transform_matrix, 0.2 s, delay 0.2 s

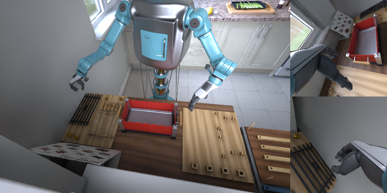R 563 -368 216, 4 -6 -100, 59 -81 7, 26, tips 15 26 124, 22 68 126, 4 67 126. L 382 402 293, 0 0 -100, -91 42 0, 96, tips 15 13 123, 21 -104 125, 4 -106 125. Base. Camera 908 430 921, -53 -37 -76, -49 87 -8
right matrix: 0.809 0.587 0.036 0.563 0.588 -0.807 -0.057 -0.368 -0.004 0.067 -0.998 0.216; gripper: 0.026; thumb: 0.015 0.026 0.124; index: 0.022 0.068 0.126; middle: 0.004 0.067 0.126
left matrix: -0.419 -0.908 0.001 0.382 -0.908 0.419 0.001 0.402 -0.002 -0.001 -1.000 0.293; gripper: 0.096; thumb: 0.015 0.013 0.123; index: 0.021 -0.104 0.125; middle: 0.004 -0.106 0.125
base: 0.000 0.000 0.000

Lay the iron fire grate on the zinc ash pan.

right matrix: 0.928 0.372 0.029 0.595 0.373 -0.924 -0.080 -0.362 -0.003 0.085 -0.996 0.213; index: 0.021 0.067 0.126
left matrix: -0.418 -0.908 0.001 0.382 -0.908 0.418 0.001 0.401 -0.001 -0.001 -1.000 0.293; index: 0.022 -0.106 0.124
